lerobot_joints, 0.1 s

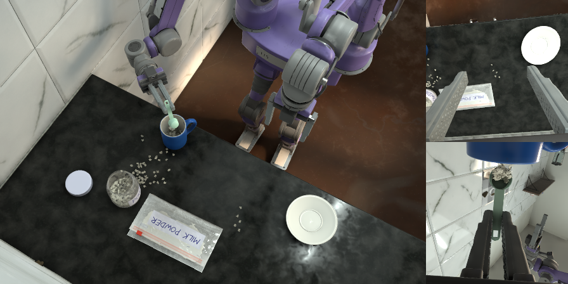R joints 28 40 154 101 84 -95, 517 -196 167, 56 82 15, -83 56 0, 11. L joints -4 19 67 0 86 4, 511 142 356, 0 0 -100, 0 100 0, 80. Torso joints 329. Camera 1043 224 1346, -38 -20 -90, -49 87 1
{"right_j1.pos": 27.7, "right_j2.pos": 40.3, "right_j3.pos": 153.9, "right_j4.pos": 100.8, "right_j5.pos": 84.1, "right_j6.pos": -94.6, "right_grip.pos": 14, "left_j1.pos": -3.9, "left_j2.pos": 18.6, "left_j3.pos": 67.5, "left_j4.pos": -0.2, "left_j5.pos": 85.7, "left_j6.pos": 3.9, "left_grip.pos": 100, "t1.pos": 329.3}

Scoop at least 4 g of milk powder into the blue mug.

{"right_j1.pos": 27.3, "right_j2.pos": 47.1, "right_j3.pos": 159.2, "right_j4.pos": 111.5, "right_j5.pos": 84.8, "right_j6.pos": -95.7, "right_grip.pos": 0, "left_j1.pos": -3.9, "left_j2.pos": 18.5, "left_j3.pos": 67.5, "left_j4.pos": -0.3, "left_j5.pos": 85.7, "left_j6.pos": 3.8, "left_grip.pos": 100, "t1.pos": 329.3}
